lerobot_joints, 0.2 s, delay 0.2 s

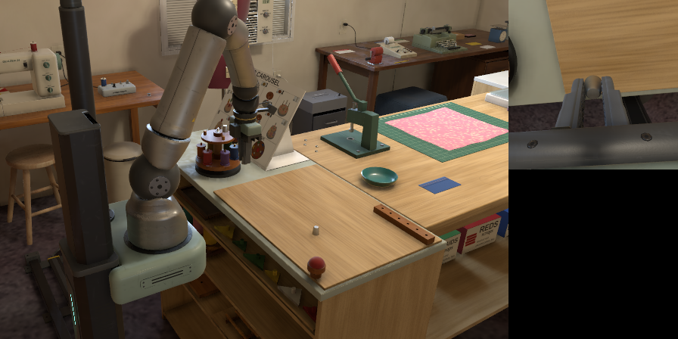R joints 10 20 44 123 -20 44 47, 396 192 128, 0 0 -100, 1 -100 0, 17. Torso joints 565. Base. Camera -342 -1039 786, 48 76 -44, 85 -52 3
{"j1.pos": 10.2, "j2.pos": 19.9, "j3.pos": 44.4, "j4.pos": 122.9, "j5.pos": -20.2, "j6.pos": 44.4, "j7.pos": 46.9, "grip.pos": 15, "t1.pos": 565.0, "forward.pos": 0.0, "left.pos": 0.0, "turn_left.pos": 0.0}

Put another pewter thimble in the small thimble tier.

{"j1.pos": -2.8, "j2.pos": 24.1, "j3.pos": 45.4, "j4.pos": 112.8, "j5.pos": -21.8, "j6.pos": 51.7, "j7.pos": 59.1, "grip.pos": 0, "t1.pos": 564.9, "forward.pos": 0.0, "left.pos": 0.2, "turn_left.pos": 0.0}
